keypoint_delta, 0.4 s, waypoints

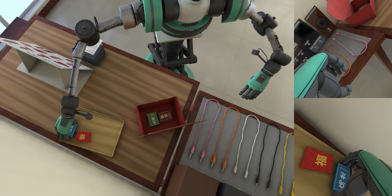R -368 951 157, -11 99 5, -43 0 -90, 77, tips 15 0 124, 21 93 125, 4 92 126, -13 93 122, -28 94 107. L 548 866 352, 0 99 -12, 68 9 73, 35, tips 15 -22 124, 21 -72 125, 4 -72 125, -12 -72 121, -27 -74 109. Base. Camera 975, 3 94 34, 100 -3 0

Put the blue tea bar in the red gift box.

R489504501490500507513501489t500501500i500500500m501501500r500500500l501500501 L499500499498499498504500504t501500501i501500500m500501500r500500501l500500500 B500500500
